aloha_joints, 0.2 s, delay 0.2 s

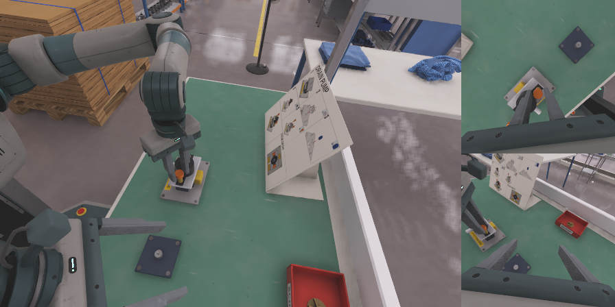R joints 84 44 -65 127 -113 77 45, 619 -100 186, 57 42 -71, 59 -81 0, 110. L joints 100 34 -90 110 -80 93 38, 556 134 106, 0 0 -100, -61 -79 0, 32. Torso joints 564. Base. Camera 714 -188 590, -4 66 -75, 98 16 8
[1.748, 0.595, -1.568, 1.915, -1.404, 1.616, 0.672, 0.25, 1.459, 0.774, -1.135, 2.215, -1.978, 1.341, 0.782, 0.86, 0.564, 0.000, 0.000, 0.000]

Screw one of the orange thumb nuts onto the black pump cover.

[1.794, 0.594, -1.630, 1.911, -1.377, 1.571, 1.721, 0.25, 1.459, 0.774, -1.135, 2.215, -1.978, 1.341, 0.782, 0.86, 0.565, 0.000, 0.000, 0.000]
